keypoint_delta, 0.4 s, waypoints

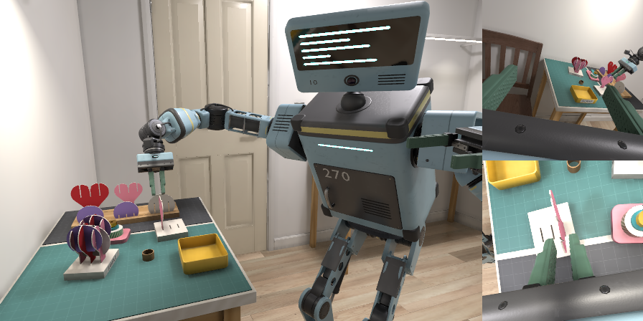R -264 276 890, 18 84 -51, -94 0 -34, 18. L 330 88 497, -100 7 -2, -3 -10 99, 110. Base. Camera 1205, 0 20 98, 100 1 0

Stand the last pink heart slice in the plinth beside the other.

R497481531466500481462500502 L500500500 B500500500
